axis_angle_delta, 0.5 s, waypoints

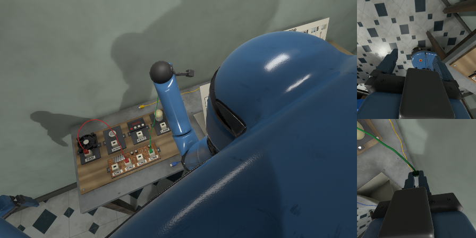R 473 -467 235, 33 -57 -75, 70 -39 60, 15. L 530 287 91, 0 0 -100, 0 -100 0, 94. Base. Head -49 58. Camera 76 -53 798, 35 -40 -84, -75 -66 0

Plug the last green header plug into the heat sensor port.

right position: 1.6 12.7 1.4; rotation: 0.57 -0.65 -0.50 33.2; gripper: 0.0
left position: 0.0 0.0 0.0
base: 0.0 0.0 0.0
